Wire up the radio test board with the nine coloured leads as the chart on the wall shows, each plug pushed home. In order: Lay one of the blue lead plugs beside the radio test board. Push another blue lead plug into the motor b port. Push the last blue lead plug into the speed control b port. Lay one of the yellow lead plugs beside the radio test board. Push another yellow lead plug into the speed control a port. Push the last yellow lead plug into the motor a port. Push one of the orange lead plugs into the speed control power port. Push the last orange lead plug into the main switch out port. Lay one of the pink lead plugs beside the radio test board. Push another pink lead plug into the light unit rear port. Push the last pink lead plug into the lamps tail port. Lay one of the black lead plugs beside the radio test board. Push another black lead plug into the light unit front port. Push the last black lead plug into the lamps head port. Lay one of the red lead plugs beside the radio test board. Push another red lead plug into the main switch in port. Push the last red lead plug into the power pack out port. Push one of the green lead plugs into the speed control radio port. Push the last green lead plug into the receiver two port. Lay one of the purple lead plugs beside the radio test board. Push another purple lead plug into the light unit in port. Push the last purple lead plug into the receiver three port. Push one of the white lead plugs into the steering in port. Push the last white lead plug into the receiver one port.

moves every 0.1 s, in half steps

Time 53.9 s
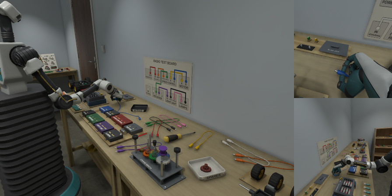C518 R432630630475586545587500549000t519535606i521556608m507545562r490543556l478542551e361603545

R498432496513502498500
R498398496516504497500
R496376497518504496500
R495362498520504495500
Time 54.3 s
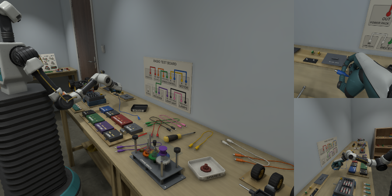C518 R432610630478581555588492546000t519535606i521556608m507545562r490543556l478542551e364602541

R496360497522502496500
R496360497522502496500
R496360497520500495500
R496358497518498496500
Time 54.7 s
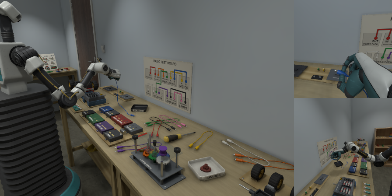C518 R432586630481574565589484543000t519535606i521556608m507545562r490543556l478542551e372597537

R497358499518498496500
R497358499516498497500
R496358497515498495500
R496360497513496496500
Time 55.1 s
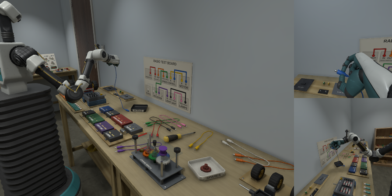C518 R432558630483566573588477542000t519535606i521556608m507545562r490543556l478542551e383588538

R496360497513496496500
R497360499511498495500
R498368501506498495500
R502394504499496489500
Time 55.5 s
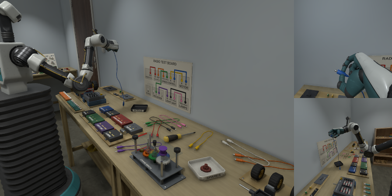C518 R432527630483562577586470542000t519535606i521556608m507545562r490543556l478542551e392576546

R508426507491492480500
R519450513482486467500
R528460517474480455500
R532470520470476448500t504515492i501487492
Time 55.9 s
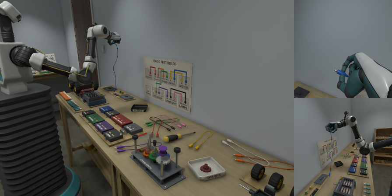C518 R438519632492575566571458556000t519535606i520556608m507545562r490543556l478542551e395565559

R532478520471474445500t503517490i501485490
R531484518472472447500t503519488i503483488
R531488518472470447500t502521487i504482487
R531490518472468447500t502523485i505480485
